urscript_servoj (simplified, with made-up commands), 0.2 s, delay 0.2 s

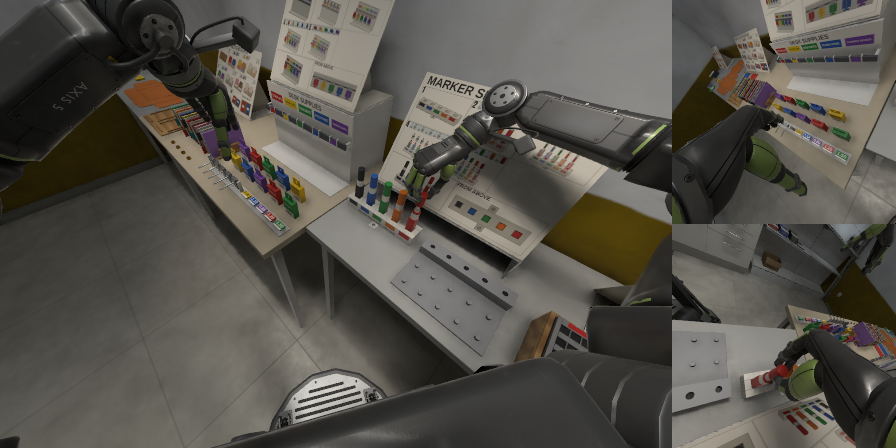R joints 112 66 -112 88 135 -74 -70, 451 -310 163, -3 3 -100, 9 100 3, 12, tips 15 32 124, 24 59 126, 6 59 125, -10 43 56, -22 42 51. L joints 100 28 -70 90 -114 96 -123, 555 98 300, 0 0 -100, -100 0 0, 96, tips 15 12 123, 21 -106 124, 4 -106 125, -13 -107 122, -28 -104 102. Torso joints 378. Base. Camera 99 -18 524, 64 -14 -75, -21 -98 0
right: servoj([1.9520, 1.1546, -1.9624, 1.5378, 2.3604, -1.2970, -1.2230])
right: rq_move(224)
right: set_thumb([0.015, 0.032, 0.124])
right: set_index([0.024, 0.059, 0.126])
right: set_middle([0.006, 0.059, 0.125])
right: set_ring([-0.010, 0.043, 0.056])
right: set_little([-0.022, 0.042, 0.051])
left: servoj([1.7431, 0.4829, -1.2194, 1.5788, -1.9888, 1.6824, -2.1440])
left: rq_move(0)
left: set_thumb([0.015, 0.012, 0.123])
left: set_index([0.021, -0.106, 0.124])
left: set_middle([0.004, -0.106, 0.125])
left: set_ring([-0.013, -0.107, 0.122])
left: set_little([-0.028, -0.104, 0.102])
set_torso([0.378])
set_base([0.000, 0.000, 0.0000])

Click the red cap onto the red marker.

right: servoj([1.9033, 1.1590, -1.9643, 1.5446, 2.3510, -1.2571, -1.2498])
right: rq_move(255)
right: set_thumb([0.017, 0.047, 0.119])
right: set_index([0.022, 0.050, 0.123])
right: set_middle([0.006, 0.052, 0.122])
right: set_little([-0.021, 0.042, 0.051])
set_base([0.000, 0.000, -0.0002])
